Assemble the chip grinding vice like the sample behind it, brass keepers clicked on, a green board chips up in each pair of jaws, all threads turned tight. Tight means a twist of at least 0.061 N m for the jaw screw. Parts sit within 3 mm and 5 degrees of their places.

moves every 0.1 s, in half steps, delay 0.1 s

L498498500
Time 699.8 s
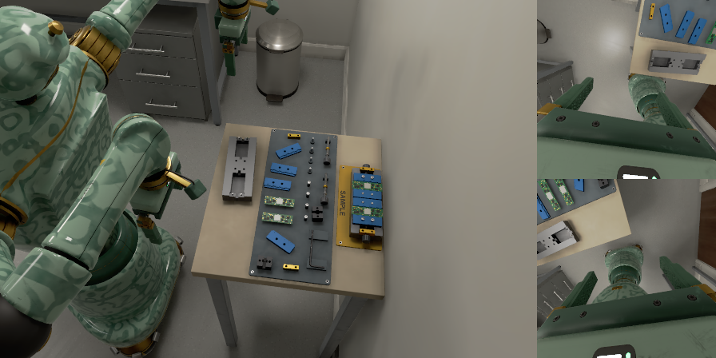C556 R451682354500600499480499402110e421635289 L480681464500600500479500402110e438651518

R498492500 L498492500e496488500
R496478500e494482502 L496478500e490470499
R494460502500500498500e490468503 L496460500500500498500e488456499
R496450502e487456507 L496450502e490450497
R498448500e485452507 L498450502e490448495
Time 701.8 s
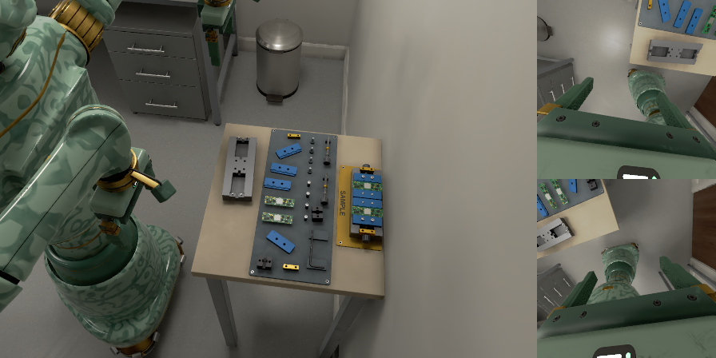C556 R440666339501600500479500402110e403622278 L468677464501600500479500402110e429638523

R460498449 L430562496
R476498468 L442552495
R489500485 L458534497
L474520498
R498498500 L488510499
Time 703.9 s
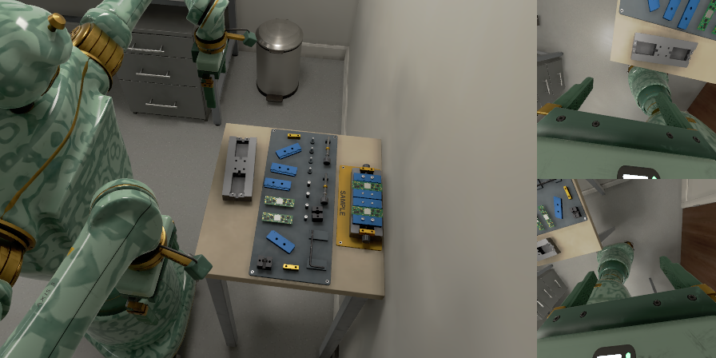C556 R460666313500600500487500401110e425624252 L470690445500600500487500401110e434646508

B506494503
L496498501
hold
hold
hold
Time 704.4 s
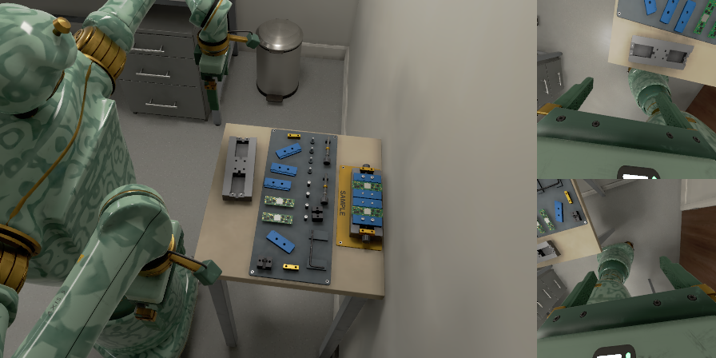C556 R461666312500600500487500401110e427624250 L470690444500600500487500401110e434646506

hold
hold
hold
hold
hold
L505504483500500500460
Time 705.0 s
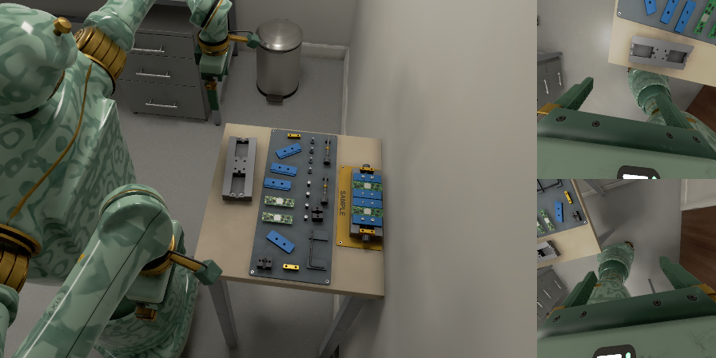C556 R461666312500600500487500401110e427624250 L470690444500600500487500401110e434646506

L510510461500500500460
L520518436500500500460
L528524415500500500462
L529528403
L530530397
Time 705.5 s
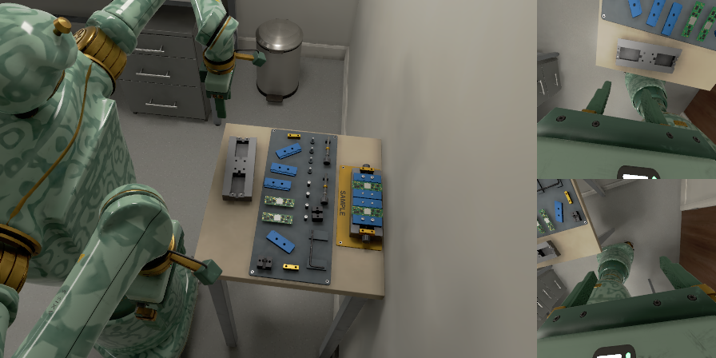C556 R461666312500600499487499401110e427624250 L475694429499600501487501401032e454638494

L531530396
L530530397496500497500
L531530396
L531530396
L531530396
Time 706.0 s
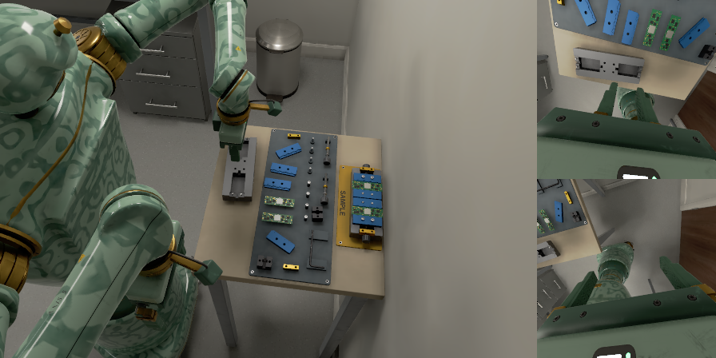C556 R461666312500600499487499401110e427624250 L483703400499600501487501401032e475636468

L533530396
L533530396
L532530398
L532530398
L532532400
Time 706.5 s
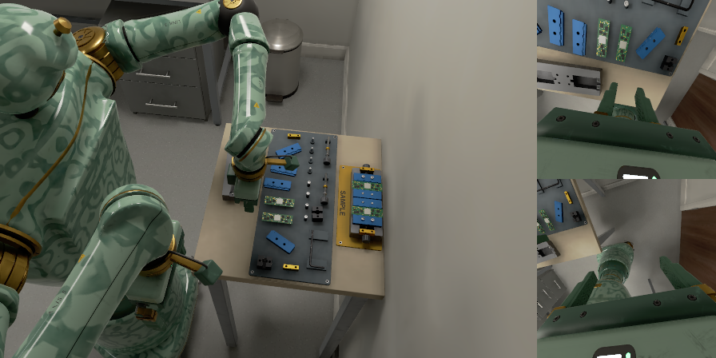C556 R461666312500600499487499401110e427624250 L492712372499600501487501401032e485642439

L529542407
L525550419
L516550450
L507544479
L503530494
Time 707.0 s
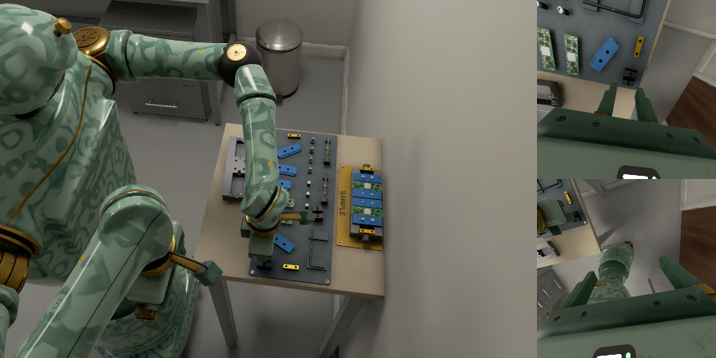C556 R461666312500600500487500401110e427624250 L498724352499600500487500401032e485652421

L502516500
L500508500
hold
L500500502
L500500502
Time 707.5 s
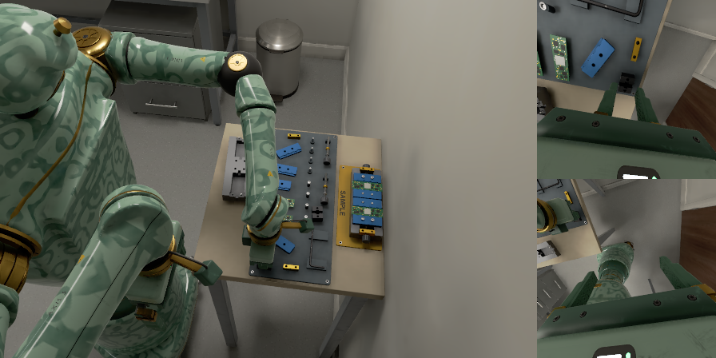C556 R461666312500600500487500401110e427624250 L498728351500600500488500401032e485654420

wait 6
L498498500
hold
hold
hold
L500510500
L500522500
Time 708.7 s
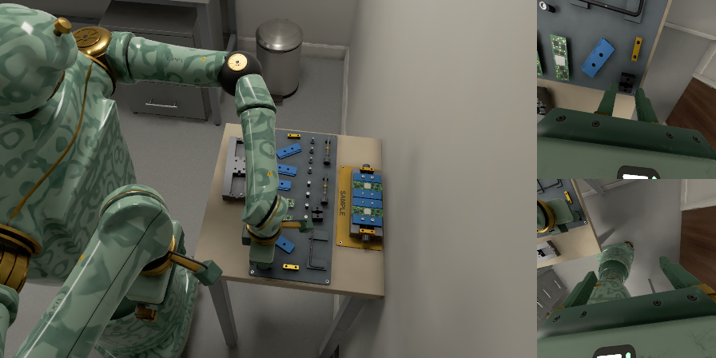C556 R461666312500600500487500401110e427624250 L498728351500600500488500401032e485655420

L500524500
L498518500
L498510500
L500502500500498500490
hold
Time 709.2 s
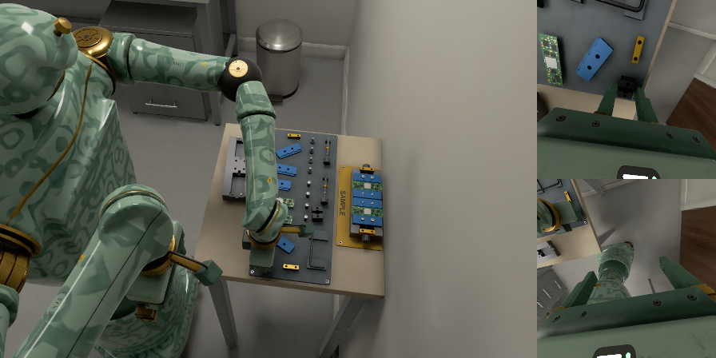C556 R461666312500600500487500401110e427624250 L498733351500600500488500401028e485658420

L500496502
L500480502
L498460502
L494446513
L489444533
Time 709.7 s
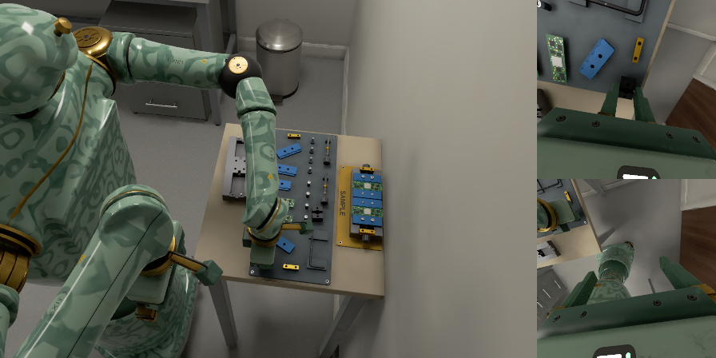C556 R461666312500600500487500401110e427624250 L498727352500600500488500401026e485653422

L478460563500498500500
L467480592
L463494606502496502500
L461498607502494502500
L461500607502494500500
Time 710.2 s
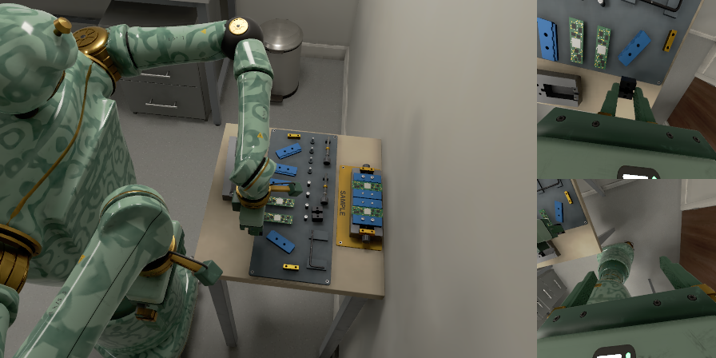C556 R461666312500600500487500401110e427624250 L491720373500600499491500400026e485645446

L461500607502496500500
L463502604502496502500
L467506596
L475516569
L484522538
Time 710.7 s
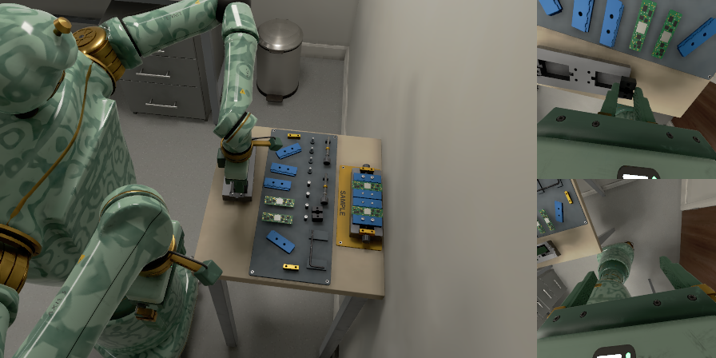C556 R461666312500600500487500401110e427624250 L482721400500600500494500400026e476645470

L492520515
L497512504500498500500
L500506500
L500504502
hold
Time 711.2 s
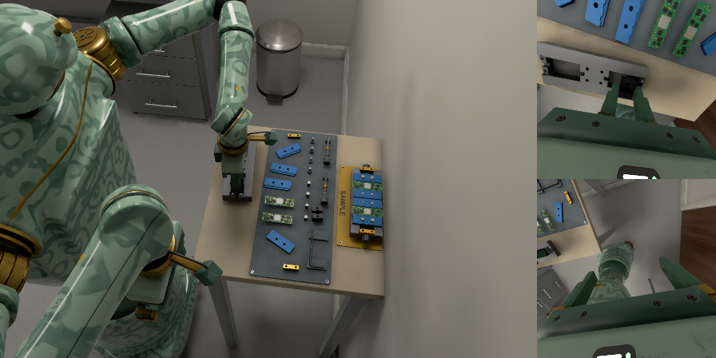C556 R461666312500600500487500401110e427624250 L481725403500600500495500400026e476648472

hold
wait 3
L498502500
L500506500
L500506500502500502500
L500504500
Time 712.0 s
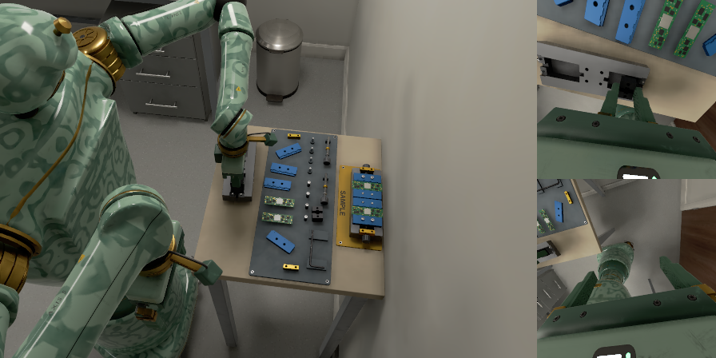C556 R461666312500600500487500401110e427624250 L481727403500600500495500400026e476648472

L498504500500500500500
L498504500
L500504500
L500504500
L498504500
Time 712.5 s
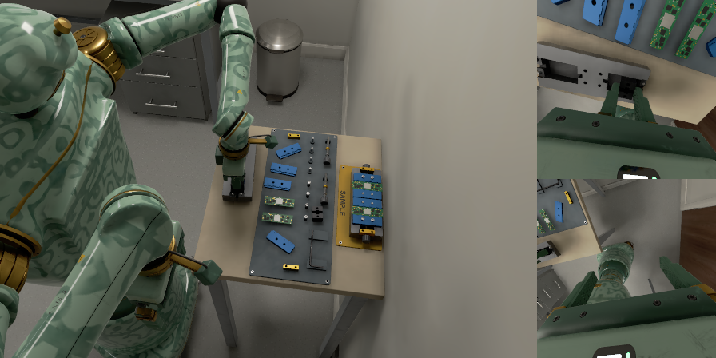C556 R461666312500600500487500401110e427624250 L481728403499600500495500400026e476649471

L498506500
L498508500
L500510502
L500510502
L498508500
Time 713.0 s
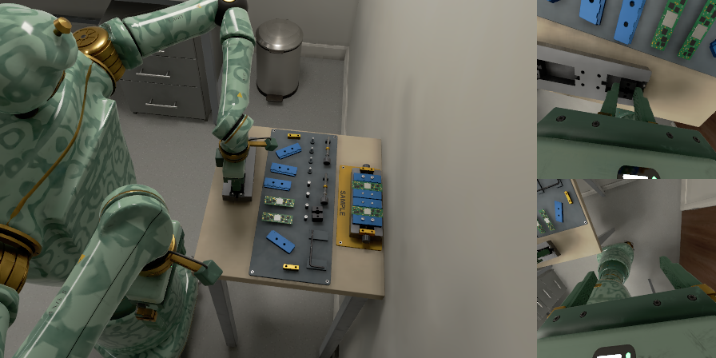C556 R461666312500600500487500401110e427624250 L481731403499600500495500400026e476651471

L498506500
L498506500
hold
hold
L498500500
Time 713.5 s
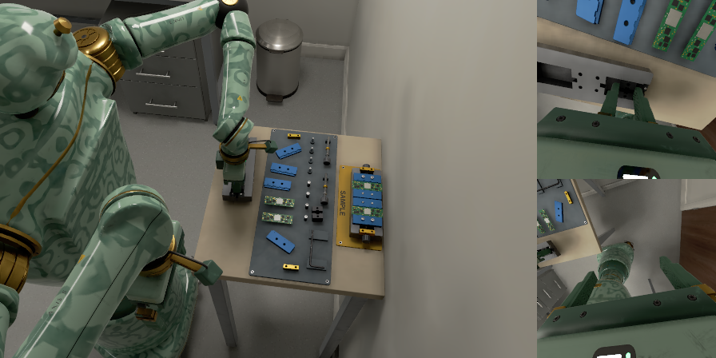C556 R461666312500600500487500401110e427624250 L481732403500600501495500400026e477652471

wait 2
L500500500500500500510
L500500500500500500503
L498498500
L498492500
L500480500
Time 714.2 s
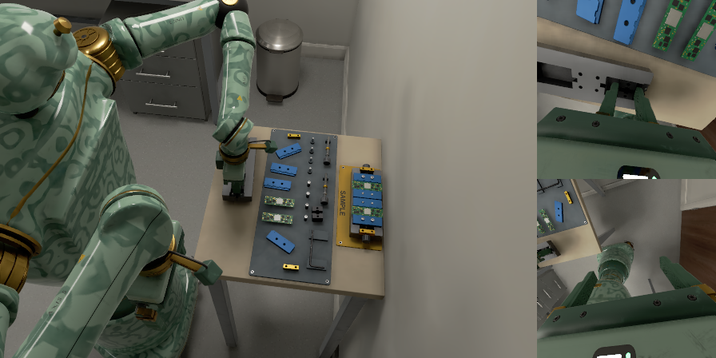C556 R461666312500600500487500401110e427624250 L481732403499600501495500400029e477652471

L502462500
L513456496500506500503
L528464490500516500500
L548478481500534500500
L567490476500556500500
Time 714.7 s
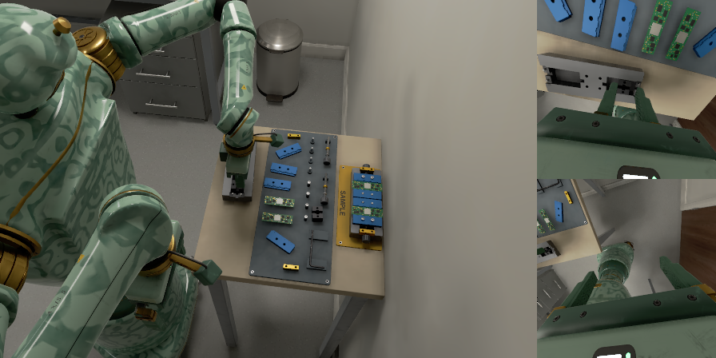C556 R461666312500600500487500401110e427624250 L487723401500600500482500402032e477647470

L577496472500572500500
L579498472500582500500e520534463
L579500472500588498500
L579502474500590498500
L579500472500588498500
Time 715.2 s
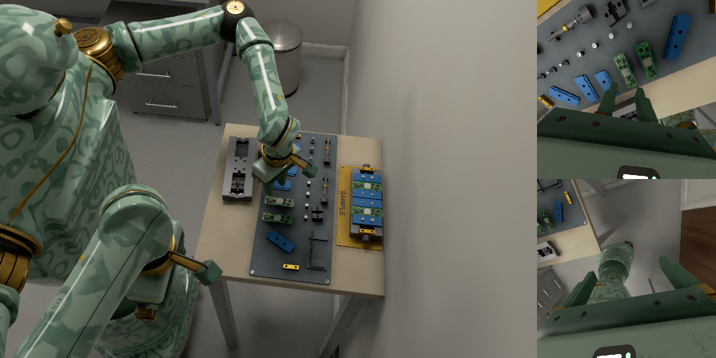C556 R461666312500600499487500401110e427624250 L509722393499600501418500443032e482655459

L582500470500584498500
L577504472500572498500
L569506476498556498500
L553510482498536498500
L536518488500516498500
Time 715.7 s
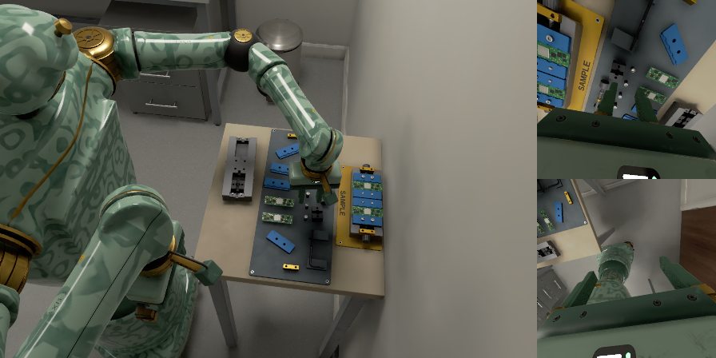C556 R461666312500600499487500401110e427624250 L528723386499600500400499499032e485662444

L521520493
L509514497
L502508500
L500506500
hold
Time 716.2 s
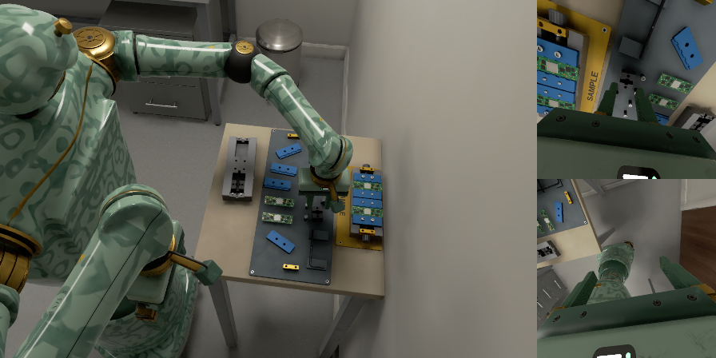C556 R461666312500600500487500401110e427624250 L531727385500600500400500501032e485665441

hold
L498500500
hold
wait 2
L498510498
L498522498
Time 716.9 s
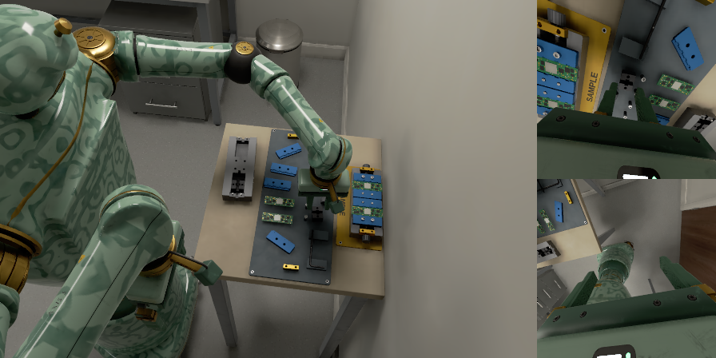C556 R461666312500600500487500401110e427624250 L531728385500600500400500501032e485665441

L500524498
L500518500
L498510500
L500504500500498498490
hold
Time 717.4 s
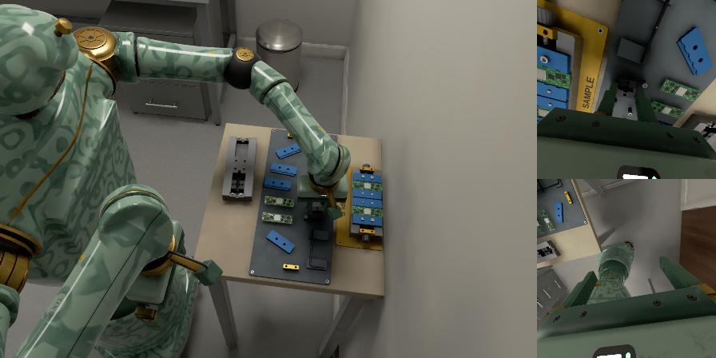C556 R461666312500600500487500401110e427624250 L531733384500600500400500500025e485668440

L498498500500500500500
hold
L500496502
L500480502
L500462502
L493450505500498500500
